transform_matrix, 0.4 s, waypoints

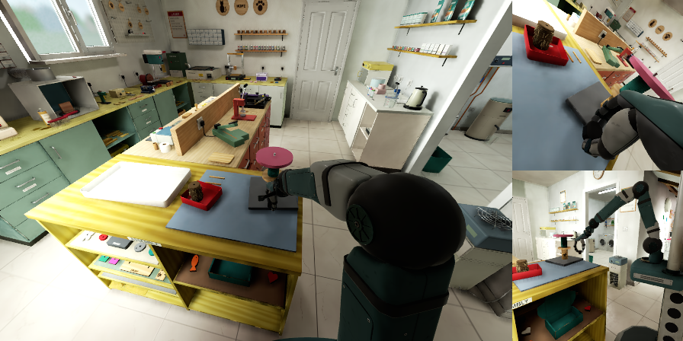R 566 106 979, 0 0 -100, 98 17 0, 32, tips 15 22 124, 21 69 125, 4 70 125. Base. Head 0 36. Camera 28 173 1537, 81 0 -59, -1 -100 0
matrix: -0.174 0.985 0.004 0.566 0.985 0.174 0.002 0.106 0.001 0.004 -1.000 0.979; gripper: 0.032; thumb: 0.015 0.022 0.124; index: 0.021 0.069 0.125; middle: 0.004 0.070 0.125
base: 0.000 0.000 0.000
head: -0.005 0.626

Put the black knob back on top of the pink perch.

matrix: -0.147 0.989 0.003 0.620 0.989 0.147 0.001 0.100 0.000 0.003 -1.000 1.121; gripper: 0.018; thumb: 0.016 0.034 0.122; index: 0.021 0.061 0.123; middle: 0.004 0.066 0.124
